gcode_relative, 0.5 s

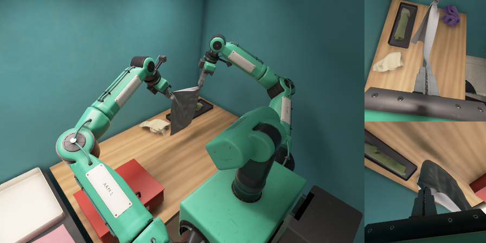R 573 -389 342, 21 21 -96, -75 66 -2, 2. L 579 -171 347, 0 -58 -82, -100 0 0, 2. Base. Camera -63 374 841, 56 -56 -61, -69 -72 3

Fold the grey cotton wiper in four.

T1 G91 G1 X5.1 Y-5.1 Z-14.0 A-0.7 B0.8 C0.1 S3.6
T2 G91 G1 X5.3 Y-4.6 Z-11.9 A0.5 B-0.1 C0.0 S2.5
